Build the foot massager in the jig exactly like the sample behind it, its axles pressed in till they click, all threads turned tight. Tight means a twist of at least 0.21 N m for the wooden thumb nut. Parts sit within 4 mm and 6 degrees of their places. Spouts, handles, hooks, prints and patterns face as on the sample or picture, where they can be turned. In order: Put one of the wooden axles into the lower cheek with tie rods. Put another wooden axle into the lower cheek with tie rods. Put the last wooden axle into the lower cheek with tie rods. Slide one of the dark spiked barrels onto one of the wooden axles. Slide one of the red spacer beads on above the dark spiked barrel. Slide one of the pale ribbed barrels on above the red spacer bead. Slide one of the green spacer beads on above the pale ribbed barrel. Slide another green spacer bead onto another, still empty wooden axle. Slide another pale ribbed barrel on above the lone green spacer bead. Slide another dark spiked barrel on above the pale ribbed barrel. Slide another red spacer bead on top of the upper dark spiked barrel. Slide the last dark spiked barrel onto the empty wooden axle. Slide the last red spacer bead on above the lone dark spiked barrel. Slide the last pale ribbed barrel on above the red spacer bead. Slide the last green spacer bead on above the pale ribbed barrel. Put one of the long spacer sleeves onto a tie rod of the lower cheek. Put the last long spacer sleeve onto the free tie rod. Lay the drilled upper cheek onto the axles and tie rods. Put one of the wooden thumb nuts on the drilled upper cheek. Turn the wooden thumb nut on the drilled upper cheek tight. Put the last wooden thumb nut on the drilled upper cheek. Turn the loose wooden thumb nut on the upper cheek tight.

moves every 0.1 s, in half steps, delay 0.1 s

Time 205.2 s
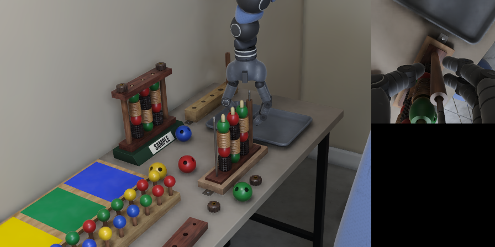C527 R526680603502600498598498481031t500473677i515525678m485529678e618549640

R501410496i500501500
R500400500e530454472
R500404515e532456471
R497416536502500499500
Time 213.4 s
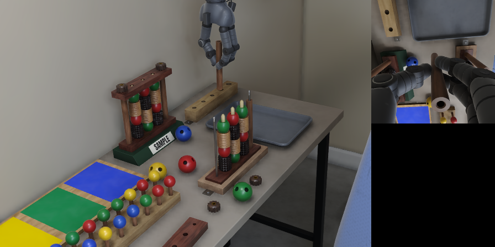C527 R507647627500600502572501430004t500487676i515512678m485516678e616540633

R484472392498514501500e477456460
R484470392498514501500e476464465
R486470392498514499500i500497499m500495498e473480476
R485470394498514499500e470486481
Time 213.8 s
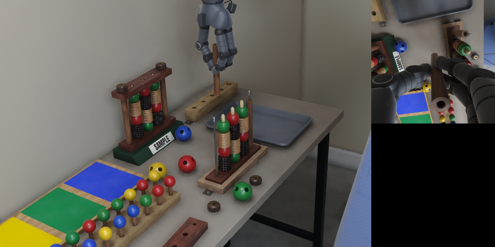C527 R504641604500600502564501423004t500487676i515512678m485516678e611531625

R483472397498514501500e468486480
R485474396498514501500e467486478
R487474402498512501500e467488478
R488476414498510499500e470490481
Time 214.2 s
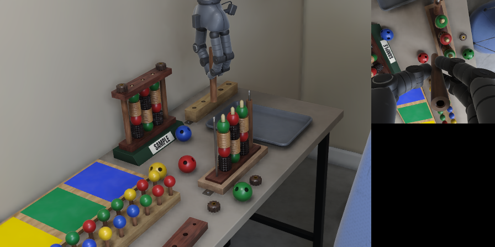C527 R501635582500600502555501417004t500487676i515512678m485516678e604527619

R490480430498508499500e475492484
R492484444498508501500e480496489
R495488456498506501500e486498493
R496490468
